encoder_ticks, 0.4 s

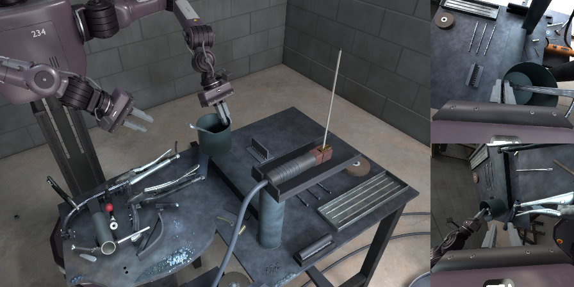R joints 120 7 -122 103 -10 10 -159, 422 206 1046, 4 71 -70, -3 -70 -71, 24. L joints 89 109 -101 121 -49 -15 -75, 410 480 935, 50 8 -86, 16 -99 0, 5. Torso joints 741. Camera 1204 11 1597, -68 36 -63, 50 86 -5
3408,2126,660,3223,1931,2165,240,24,3056,3287,896,3422,1486,1872,1191,5,741

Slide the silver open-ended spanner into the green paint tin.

3408,2127,659,3223,1931,2165,239,24,3057,3328,899,3311,1482,1881,1229,0,741
